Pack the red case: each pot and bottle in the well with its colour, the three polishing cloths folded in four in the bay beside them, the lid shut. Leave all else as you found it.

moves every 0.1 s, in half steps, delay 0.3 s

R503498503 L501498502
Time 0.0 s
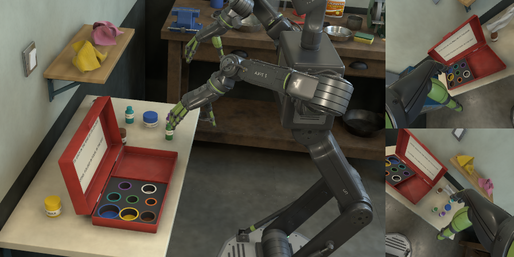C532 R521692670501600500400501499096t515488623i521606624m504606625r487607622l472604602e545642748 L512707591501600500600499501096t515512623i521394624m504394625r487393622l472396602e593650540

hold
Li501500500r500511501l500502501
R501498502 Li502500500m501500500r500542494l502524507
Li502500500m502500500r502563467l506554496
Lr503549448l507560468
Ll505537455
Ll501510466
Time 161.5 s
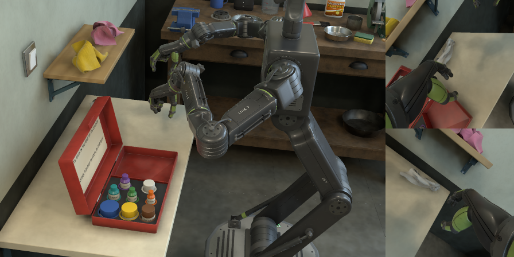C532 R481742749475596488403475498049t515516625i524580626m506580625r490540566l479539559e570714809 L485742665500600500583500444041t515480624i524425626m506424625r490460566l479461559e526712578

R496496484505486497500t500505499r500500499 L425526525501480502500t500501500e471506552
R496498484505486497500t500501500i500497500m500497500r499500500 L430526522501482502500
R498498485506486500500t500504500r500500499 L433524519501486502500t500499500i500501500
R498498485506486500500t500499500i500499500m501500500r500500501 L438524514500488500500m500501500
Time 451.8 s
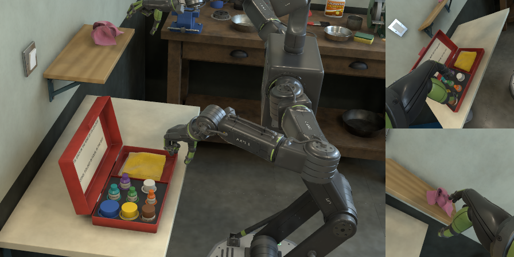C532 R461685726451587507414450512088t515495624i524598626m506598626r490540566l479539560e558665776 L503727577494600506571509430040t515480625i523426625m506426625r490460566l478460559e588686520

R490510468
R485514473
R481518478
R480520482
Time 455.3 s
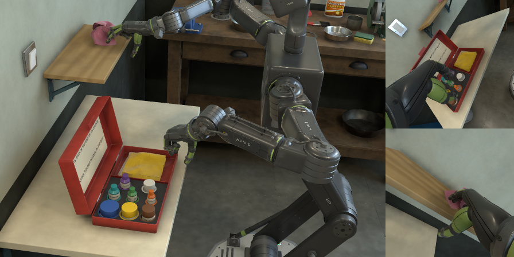C532 R443704716451587507414450511088t515495624i524598626m506598626r490540566l479539560e541669766 L503727577494600506571509430040t515480625i523426625m506426625r490460566l478460559e588686520

R503506505
R505504503
R508502502
R512502501
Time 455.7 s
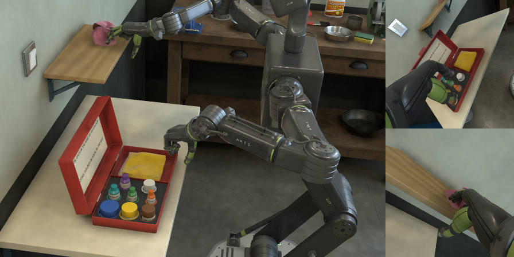C532 R443705716451587507414450511088t515495624i524598626m506598626r490540566l479539560e541670766 L503727577494600506571509430040t515480625i523426625m506426625r490460566l478460559e588686520

R516502500
R517500498
R517500498i499498500
R519500499i499497500
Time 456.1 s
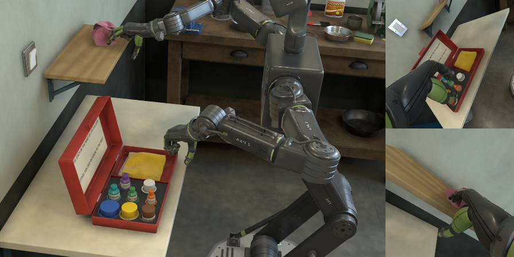C532 R444706716450587507414450511089t515495624i524600625m506600625r490540566l479539560e542670767 L503727577494600507571509430040t515480625i523426625m506426625r490460566l478460559e588686520

R519500499m500498499
R519500499m500497499
R517500498
R517500498i500497501
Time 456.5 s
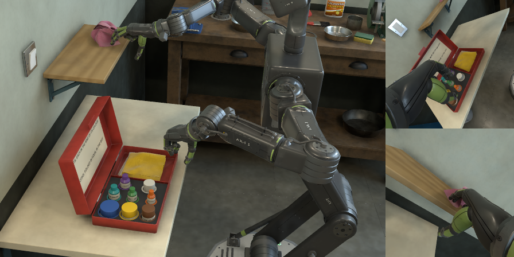C532 R448706716450586507414450511089t515495624i523599625m506600625r490540566l479539560e543670768 L503727577494600507571509430040t515480625i523426625m506426625r490460566l478460559e588686520

R517500498m499499501
R517500498
R519500499
R519500499i501496501
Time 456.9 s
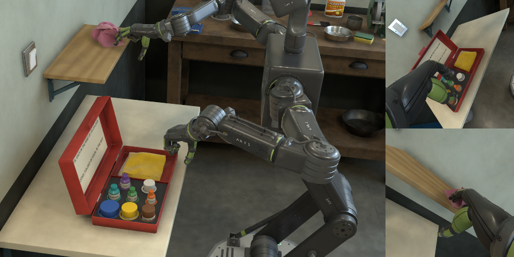C532 R451706715450586507414450511088t515495624i523599625m506598624r490540566l479539560e544670769 L503727577494600507571509430040t515480625i523426625m506426625r490460566l478460559e588686520

R517500498m501498500
R513500499m501497500e506490502
R510500501i500496501e502492499
Rm500498501
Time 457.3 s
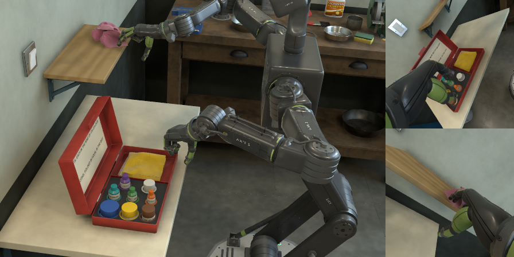C532 R454706715450586507414450511089t515495624i524599625m506599625r490540566l479539560e546671770 L503727577494600507571509430040t515480625i523426625m506426625r490460566l478460559e588686520

hold
R504502501
hold
hold
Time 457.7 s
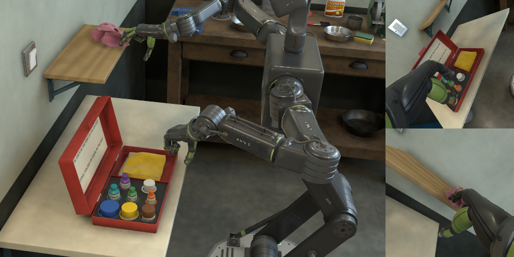C532 R456706714450586507414450511088t515495624i524599625m507598625r490540566l479539560e547670771 L503727577494600507571509430040t515480625i523426625m506426625r490460566l478460559e588686520

R502500501i499495500m500498500
Rt500502500i499498500m500500499
R502498501499500502500t500507501i500498501m500498500r500500499l500500499
R502494501t500502500i500498500m500499500r500500501l501500500
R502492501499500502500t500499500i500498500r500500501
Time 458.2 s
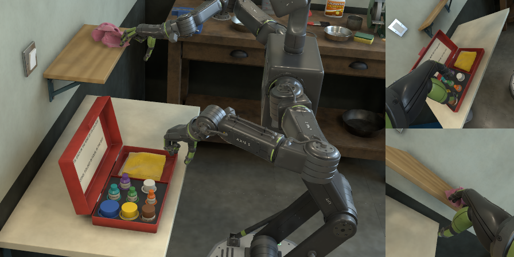C532 R456706714450586507414450511088t515495624i524598625m506598626r490540566l479539560e547670771 L503727577494600506571509430040t515480625i523426625m506426625r490460566l478460559e588686520

R502490501501500504500t500499500i500498500m500498500
R502488499500500506500t500505500i500500501r500500499
R502490499500500506500t500502500i500498500m500497500r500500499
R502490499500500506500t500504501i500497500
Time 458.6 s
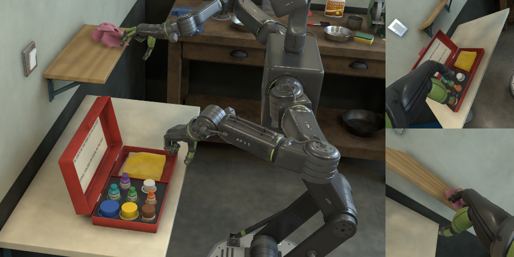C532 R456705714449586507415449511083t515499624i524595626m506597625r490540566l479539559e547670771 L503727577494600506571509430040t515480625i523426625m506426625r490460566l478460559e588686520

R502492501500502506500t500500499i500499499m500497500r500500501
R502494501502502509500t500502500i500502500m500499500
R502496501502502509500t500507500i500499500m500497500r500500498l500501499
R502496501502502509500t500502500i500499500m500499500r500500499l500501500
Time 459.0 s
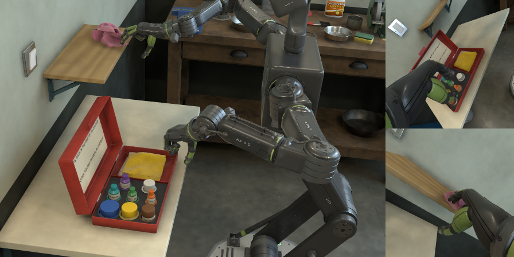C532 R456703713445583507418445511077t515502625i523593626m506594625r490540566l479539560e547670771 L503727577494600506571509430040t515480625i523426625m506426625r490460566l478460559e588686520

R502496501502500509500t500506500i500496500m500496500r500500498l500500499
R502498501502500509500t500499500i500496500r500500501l500500501
R501498502502502509500t500501500i501500500m500499500
R501496502502502509500t500507500i500498500m500497500r500501500l500500499
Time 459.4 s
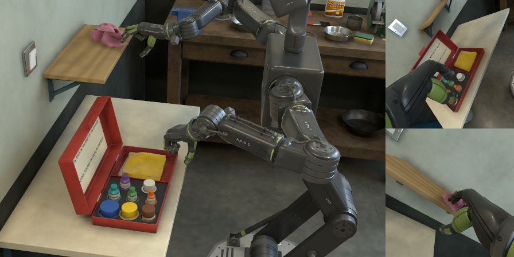C532 R455702713441580509421440512071t515506625i523593626m506591625r490540565l479539559e546671771 L503727577494600506571509430040t515480625i523426625m506426625r490460566l478460559e588686520

R500496500500502508500t500501500i500500499m500499500r500500501l500499500
R502496501500502508500t500506500i500495500m500495500r500500499l500500499
R502496501500502508500t500495500i500498500m500500499r500500501l500500501
Rm500501500e501482496
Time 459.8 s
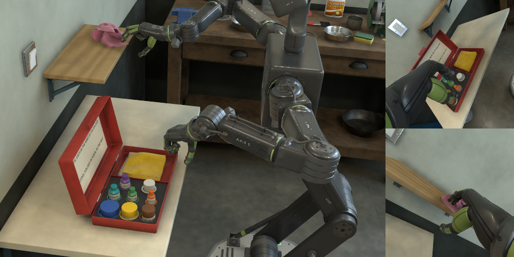C532 R455702713435575511425434511063t515511625i524590626m506588625r490541565l479539559e546672771 L503727577494600506571509430040t515480625i523426625m506426625r490460566l478460559e588686520

R502498501501500502500m500502500e500472492
Re502478494
hold
hold
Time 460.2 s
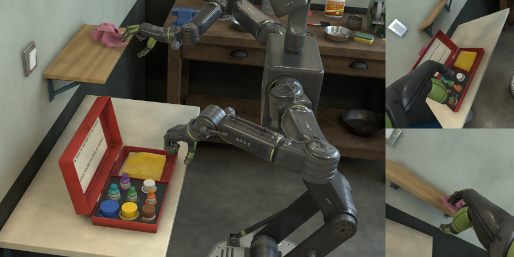C532 R454702713432573511428431512065t515507625i524587625m506587625r490540566l478539560e545672770 L503727577494600506571509430040t515480625i523426625m506426625r490460566l478460559e588686520

hold
R501498502
hold
Ri500501500
R501498502
R497498503499500498500t500499500i500501500m500501500
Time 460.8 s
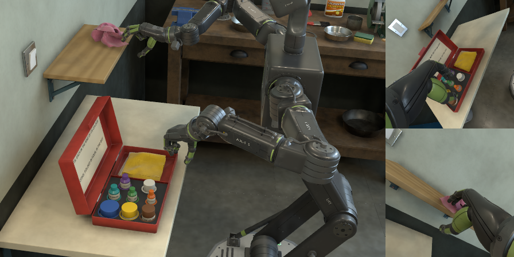C532 R454702713432572512429431512066t515506625i524587625m506587625r490540566l478539560e545669769 L503727577494600506571509430040t515480625i523426625m506426625r490460566l478460559e588687520

R492500506
R490500506499500496500t500499500i500501500m500502500
R488500507499500496500m500501500
R488500507499500496500i500501500
R488502507499500496500
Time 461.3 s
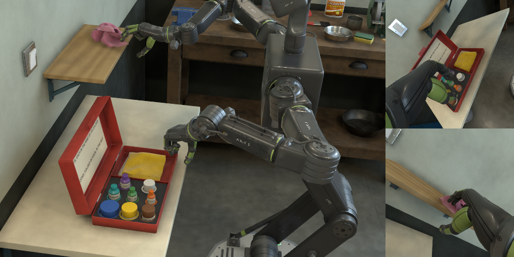C532 R453702714433573511428432512068t515506625i524588625m506588625r490540566l478539560e545669769 L503727577494600506571509430040t515480625i523426625m506426625r490460566l478460559e588687520

R490504506499500496500
R492506506
R496508507501500498500
R498508508
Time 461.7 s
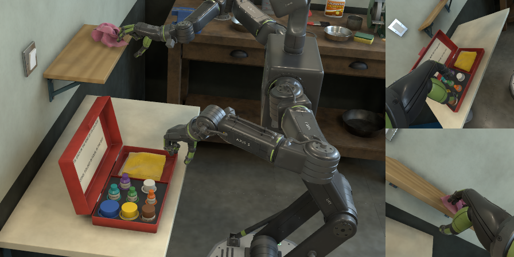C532 R450703715436576511425435513069t515505625i524589625m506589625r490540566l478539560e544669768 L503727577494600506571509430040t515480625i523426625m506426625r490460566l478460559e588687520

R500508506
R503508505
R505508505
R507506504
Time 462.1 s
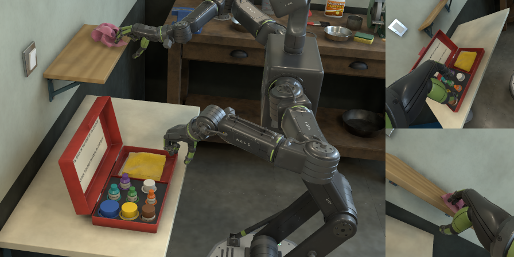C532 R448705716437577511424436513069t515505625i524589625m506589625r490540566l478539560e544669768 L503727577494600506571509430040t515480625i523426625m506426625r490460566l478460559e588687520

R510502503
R512500501
R514500502
R515500500i500498500
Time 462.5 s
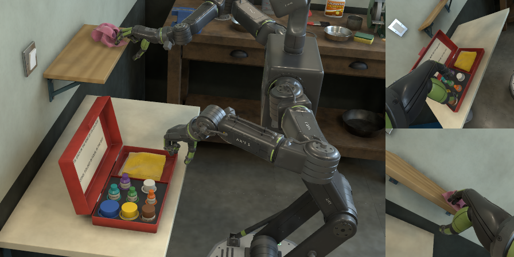C532 R449706716437577511424436513070t515505625i524590625m506589625r490540566l478539560e544670769 L503727577494600506571509430040t515480625i523426625m506426625r490460566l478460559e588687520

R515500500
R512500501i500497500
R510500503m500498500
R508500502i499497500
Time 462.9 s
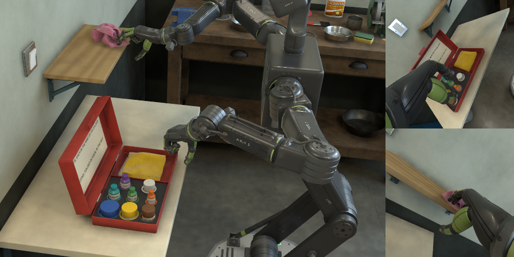C532 R451707716437577511424436513070t515505625i524591625m506590625r490540566l478539560e545671769 L503727577494600507571509430040t515480625i523426625m506426625r490460566l478460559e588687520

R506500502i499496500
Rm500498500
hold
Ri500497501
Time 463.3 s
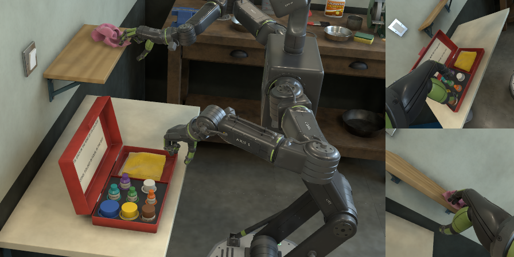C532 R453707716437577511424436512070t515505625i524590625m506590625r490540566l478539560e546671770 L503727577494600507571509430040t515480625i523426625m506426625r490460566l478460559e588687520

Rm500498500
R503500503t500501500i500496500
R503498503t500506500i500495500m500496500r500500498l500500498
Rt500501500i500499500m500498500r500500499l501500500
R504496501499500502500t500499500m500499500r499500500
R504492501i500499500r500500501l500500501
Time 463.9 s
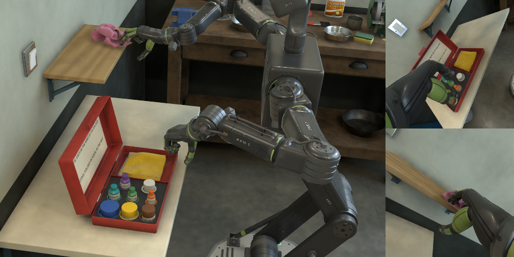C532 R453706716437576511425436513069t515506625i524589625m506589625r490540566l478539560e546671770 L503727577494600507571509430040t515480625i523426625m506426625r490460566l478460559e588687520

R504488501499500502500
R506486500t500501500m500499500
R508488500501500502500t500506500i500497500m500496500r500500498l500500498
R506488500t500501500i500498500m500499500r499500500l501500500
